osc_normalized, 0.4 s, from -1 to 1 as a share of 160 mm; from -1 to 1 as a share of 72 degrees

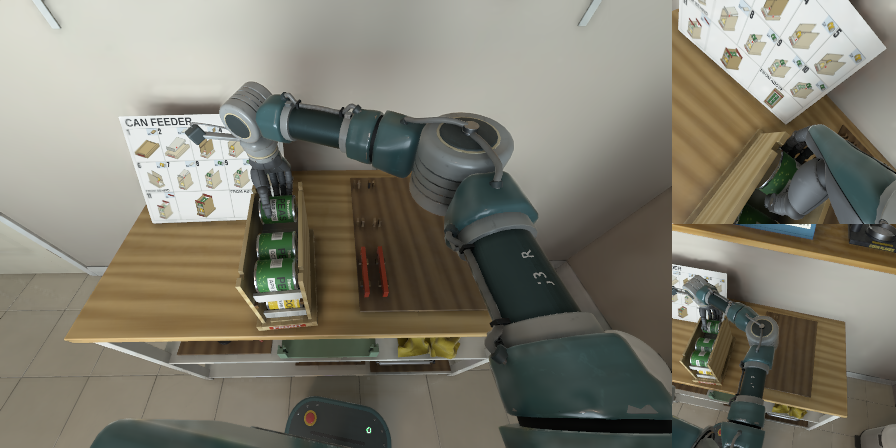R 492 225 1016, -45 -15 -88, 85 24 -47, 57, tips 15 9 124, 21 81 125, 4 80 125, -12 80 122, -27 76 109. Base. Head 9 52. Camera 129 12 1449, 61 10 -79, 16 -99 0

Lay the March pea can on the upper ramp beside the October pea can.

[-0.006, -0.004, -0.070, -0.006, 0.001, 0.000, 0.13, 0.000, 0.000, 0.000, 0.000, 0.000, 0.000, 0.000, 0.000, 0.000, 0.000, 0.000, 0.000, 0.000, 0.000, 0.000, 0.000, 0.000, 0.000, 0.000, 0.000]
